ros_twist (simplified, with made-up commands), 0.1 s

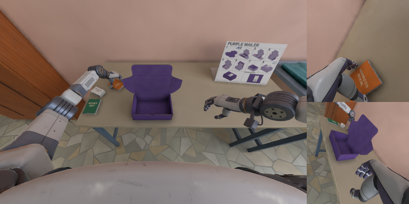R 377 -290 956, 6 6 -100, 76 64 9, 43, tips 15 18 124, 21 76 125, 4 76 126, -12 77 121, -27 78 109. L 742 305 803, 9 13 -99, -82 58 0, 96, tips 15 12 123, 21 -104 125, 4 -106 125, -13 -107 121, -29 -105 102. Base. Head 0 54. Camera 123 0 1401, 58 0 -81, 0 -100 0

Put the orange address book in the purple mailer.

right_twist: {linear: {x: 0.000, y: 0.000, z: 0.000}, angular: {x: 0.00, y: 0.00, z: 0.00}}
right_gripper: {position: 0.043}
right_thumb: {thumb_x: 0.000, thumb_y: 0.000, thumb_z: 0.000}
right_index: {index_x: 0.000, index_y: 0.000, index_z: 0.000}
right_middle: {middle_x: 0.000, middle_y: 0.000, middle_z: 0.000}
right_ring: {ring_x: 0.000, ring_y: 0.000, ring_z: 0.000}
right_little: {little_x: 0.000, little_y: 0.000, little_z: 0.000}
left_twist: {linear: {x: -0.004, y: -0.003, z: -0.020}, angular: {x: 0.00, y: 0.00, z: 0.00}}
left_gripper: {position: 0.096}
left_thumb: {thumb_x: 0.000, thumb_y: 0.000, thumb_z: 0.000}
left_index: {index_x: 0.000, index_y: 0.000, index_z: 0.000}
left_middle: {middle_x: 0.000, middle_y: 0.000, middle_z: 0.000}
left_ring: {ring_x: 0.000, ring_y: 0.000, ring_z: 0.000}
left_little: {little_x: 0.000, little_y: 0.000, little_z: 0.000}
cmd_vel: {linear: {x: 0.000, y: 0.000}, angular: {z: 0.00}}
head: {pan: 0.00, tilt: 0.00}
